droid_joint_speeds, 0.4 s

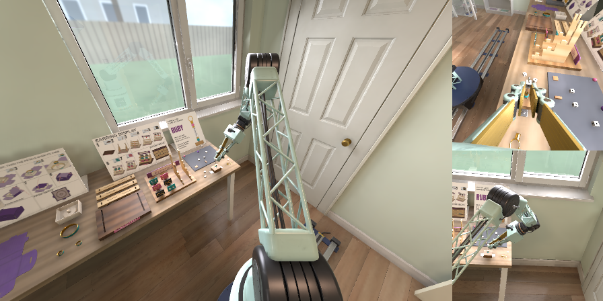R joints 39 58 85 36 75 -150, 726 -312 107, -1 73 -68, 100 0 -1, 12. Torso joints 146. Base. Camera 48 156 790, 62 -50 -60, -62 -78 0

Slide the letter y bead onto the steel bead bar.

[0.00, 0.12, -0.02, 0.02, -0.08, -0.06, 1.00, 0.000, 0.000, 0.000, 0.000]
